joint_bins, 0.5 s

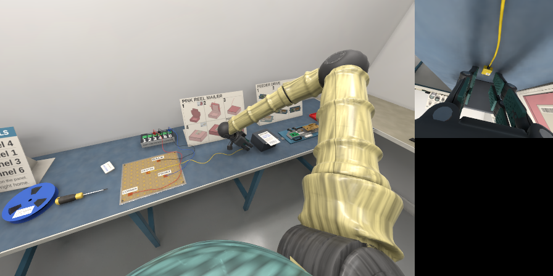R joints 123 49 22 111 71 83 -27, 633 -553 31, -6 -70 -71, 100 -9 1, 34. Torso joints 673. Base. Head -25 41. Camera 127 -37 680, 68 -32 -66, -43 -90 0

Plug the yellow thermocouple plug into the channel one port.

128 128 128 128 128 128 128 37 128 128 128 128 128 128
